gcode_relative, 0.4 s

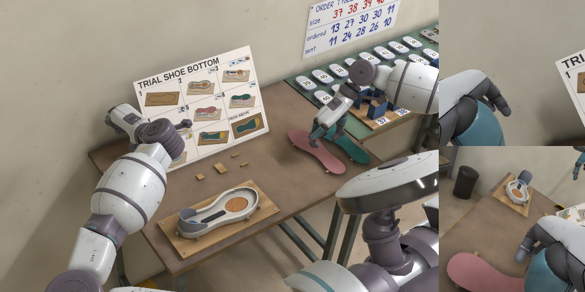R 665 -337 58, 0 4 -100, 5 100 4, 33, tips 23 21 137, 24 95 139, 8 54 93. L 873 264 213, 52 3 -85, -81 -28 -51, 49, tips 21 -11 153, 21 -106 155, 8 -54 93. Base. Camera -260 717 1249, 61 -42 -67, -55 -84 3

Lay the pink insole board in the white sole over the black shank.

T1 G91 G1 X-1.3 Y0.1 Z-7.2 A0.0 B0.0 C0.0 S33.3
T2 G91 G1 X0.0 Y0.0 Z0.0 A0.0 B0.0 C0.0 S48.4
